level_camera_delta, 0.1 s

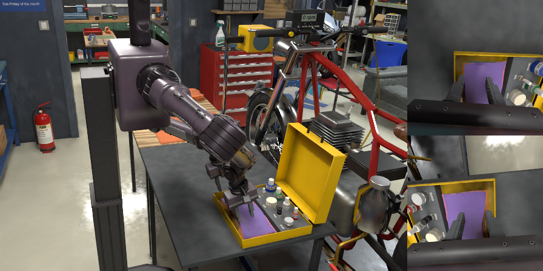R 169 804 1052, 25 97 8, -92 26 -30, 39. L 108 804 1243, 25 97 8, 92 -26 30, 40. Base. Camera 897, 1 42 91, 100 -2 0

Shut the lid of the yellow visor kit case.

R504492503497500509505 L504491504498500508505 B500500500
